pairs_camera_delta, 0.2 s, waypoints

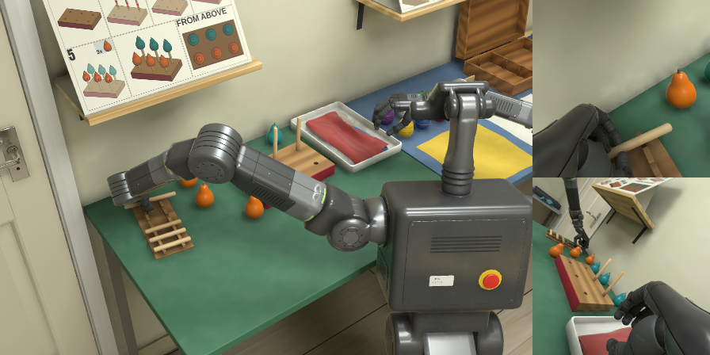R 332 -139 1709, -49 65 57, -87 -44 -25, 26, tips 15 26 125, 21 67 126, 4 68 125, -12 68 122, -27 69 109. L -317 70 1627, 23 61 76, 44 64 -64, 2, tips 18 -34 106, 18 -57 108, 7 -44 67, -10 -41 60, -21 -40 55. Base. Camera 1083, 0 -78 -62

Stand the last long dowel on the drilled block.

R: position x=+0 y=+0 z=+0 rotation rx=+0.6 ry=-0.1 rz=-0.5 grip=+1 thumb thumb_x=+0 thumb_y=+0 thumb_z=+0 index index_x=+0 index_y=+1 index_z=+0 middle middle_x=+0 middle_y=+0 middle_z=+0 ring ring_x=+0 ring_y=+0 ring_z=+0 little little_x=+0 little_y=+0 little_z=+0 | L: position x=+0 y=-12 z=-11 rotation rx=+0.1 ry=+0.1 rz=+0.4 grip=-2 thumb thumb_x=+0 thumb_y=-2 thumb_z=-1 index index_x=+0 index_y=+3 index_z=-1 middle middle_x=+0 middle_y=+0 middle_z=+0 ring ring_x=+0 ring_y=+0 ring_z=+0 little little_x=+0 little_y=+0 little_z=+0 | base forward=+0 left=+0 turn_left=+0.0
